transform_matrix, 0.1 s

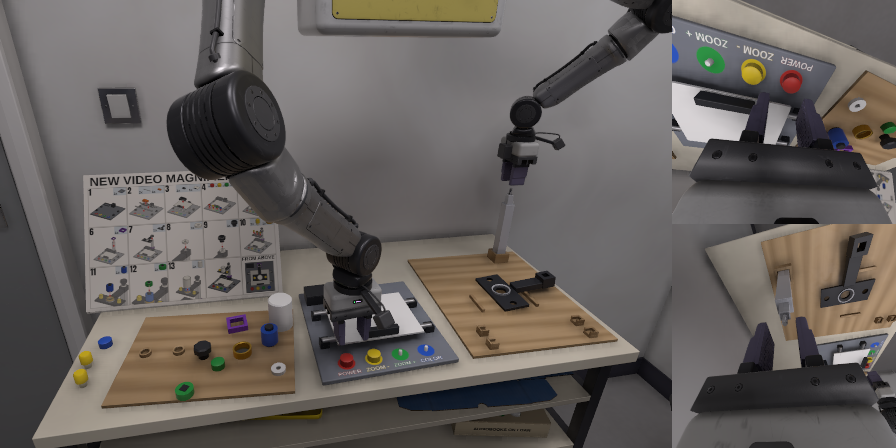R 183 -438 254, 0 0 -100, -100 9 0, 30. L -114 97 81, 0 0 -100, -6 100 0, 36. Base. Camera -713 288 584, 88 -24 -41, -25 -97 1
right matrix: -0.086 -0.996 -0.001 0.183 -0.996 0.086 0.001 -0.438 -0.001 0.001 -1.000 0.254; gripper: 0.030
left matrix: -0.998 -0.058 0.000 -0.114 -0.058 0.998 0.003 0.097 0.000 0.003 -1.000 0.081; gripper: 0.036
base: 0.000 0.000 0.000

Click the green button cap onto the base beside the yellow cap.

right matrix: -0.087 -0.996 -0.001 0.183 -0.996 0.087 0.001 -0.438 -0.001 0.001 -1.000 0.254
left matrix: -0.989 -0.146 0.000 -0.104 -0.146 0.989 0.003 0.147 0.000 0.003 -1.000 0.078; gripper: 0.041
